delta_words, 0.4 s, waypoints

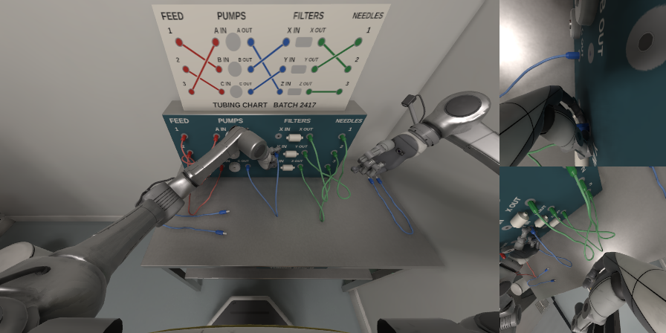R 297 335 325, -93 20 -32, 13 97 22, 17, tips 16 27 122, 17 74 124, 7 47 80, -11 43 72. L 126 509 568, 76 25 60, 26 -96 7, 2, tips 18 -37 122, 22 -63 123, 7 -49 68, -11 -47 60. Base. Head 0 46. Camera 686, 0 72 69, 100 0 0

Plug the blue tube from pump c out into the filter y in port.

R away 1 open 1t500500500i499500500m500500500r500500500 L left 1 near 6 tipaway 0 close 2t503475489i502524486m500500500r500501500 B500500500
